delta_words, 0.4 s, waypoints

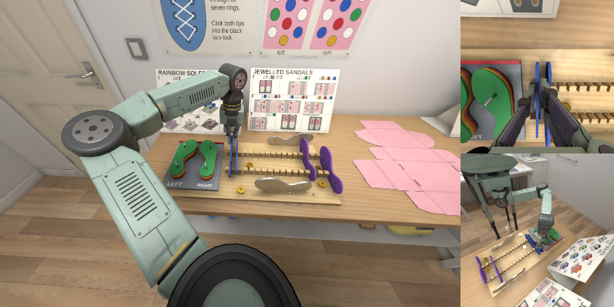R 6 411 490, 0 100 0, 100 0 -6, 5. Base. Head 3 45. Camera 497, 0 71 71, 100 0 0

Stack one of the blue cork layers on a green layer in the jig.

R left 6 up 94 tipaway 0 close 5 B500500500
